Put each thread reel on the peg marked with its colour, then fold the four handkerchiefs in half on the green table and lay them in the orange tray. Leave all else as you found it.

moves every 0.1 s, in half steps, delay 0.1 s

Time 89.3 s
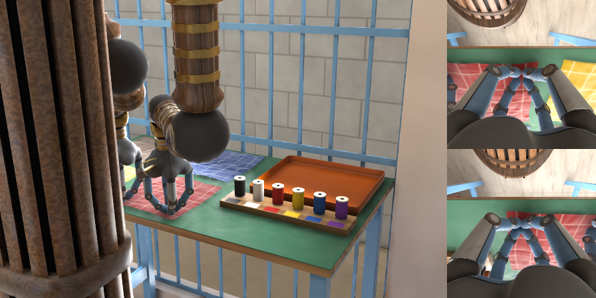C520 R460662571500600500476500597006t500486676i512499674m500511675r489499675e487577471 L422661595500600500403500476015t500517678i518501678m500482678r481500678e448551502

Rt500495503i507501504m500506504r494501504 Lt500492496i486499493m500514493r515500493
Rt500498501i504500502 L500500500t500486492i478500487m500522487r522500487
Rt500500502i502500503m500502503r497500503 Lt500485490i477500484m500523484r523500484
Rt500501500i499500500m500498500r501500500 Lt500484489i476500482m500525482r524499482
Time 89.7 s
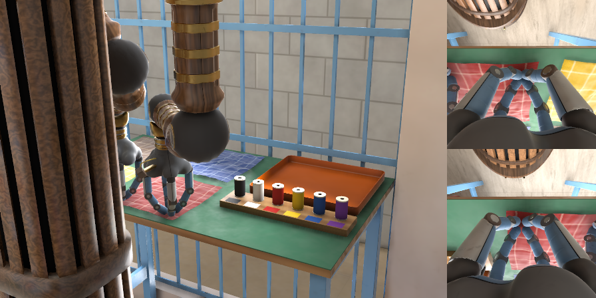C520 R460661571500600500476500597013t500483678i516500678m500516678r484500678e487577471 L422662595500600500403500476001t500512674i510501674m500490674r490501674e448551502

R498500499t500509495i487500493m500487493r514500493 Lt500503504i505499505m500495505r495499505
Rt500516490i477500485m500476485r524500485 L499500498t500499500i497499498m500504498r504499498
R498500501t500515491i478500486m500478485r523500485 Lt500489493i483499489m500518488r518499488
Rt500495503i505501503m500504503r496501503 Lt500502501i503500502m500499501r498500501
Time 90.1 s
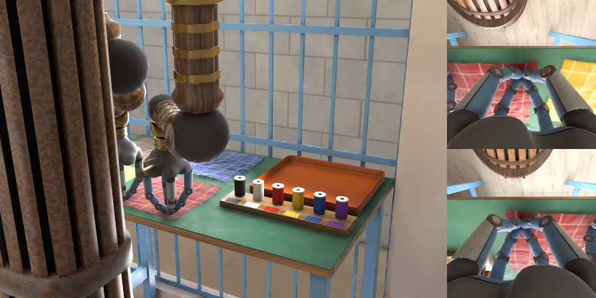C520 R460662571500600500476500597005t500486677i512499676m500511677r488499677e487577472 L423662595500600500403500476005t500513676i512500676m500488676r488501676e448551502

Rt500501499i496501498m500495497r505501497 Lt500495498i492500496m500509495r508499496
Rt500504498i493501496m500492495r508501495 Lt500488493i481500488m500520487r519499488
Rt500497501i503501501m500502501r498501501 Lt500502502i503500503m500497502r497500503
Rt500502499i496501498m500495498r505501498 Lt500499500i498499499m500503499r502499499
Rt500498502i503501502m500502502r497501502 Lt500493496i489499493m500512493r511499493
Rt500501502i500500502m500500502r500500502 L499500498t500499502i501500502m500500502r500500502
R498498501t500500502i502500502m500502501r498500502 Lt500495497i492500496m500509495r508500496
Rt500507496i488500494m500487493r513500493 Lt500486492i479500487m500522486r521500487
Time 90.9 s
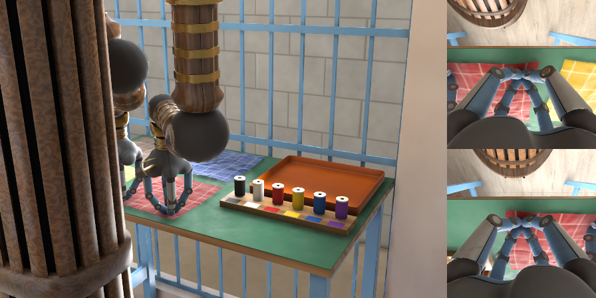C520 R460661571500600500476500597006t500486678i513500678m500512678r487500679e487576472 L423661595500600500403500476004t500512678i512500677m500488678r488500678e448551502

Rt500517489i476500484m500474483r526500483 Lt500499500i499500500m500503499r502500500
Rt500517489i475501483m500474482r526500482 Lt500492496i489500494m500512493r511500494
Rt500514491i479501486m500478485r522501485 Lt500485491i480500486m500522485r521500486
Rt500498502i502501502m500503502r497501502 Lt500486491i480500487m500522486r520500486
